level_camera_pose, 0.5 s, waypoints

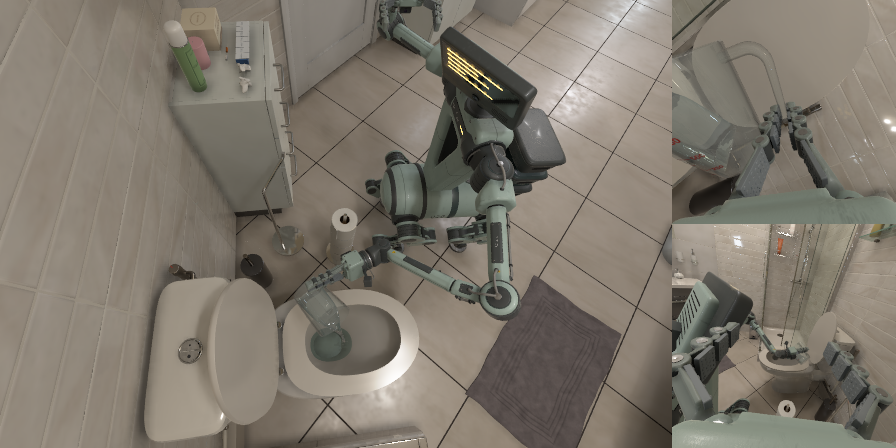R 206 478 759, -2 7 -100, -100 4 2, 116. L -39 884 199, -89 -1 -45, -13 -95 28, 9. Camera 1518, 3 91 41, 100 -3 0
R552620440498507400400504502116 L490721300411499455487405528009

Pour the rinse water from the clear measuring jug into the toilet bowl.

L495717295411494455499401515000
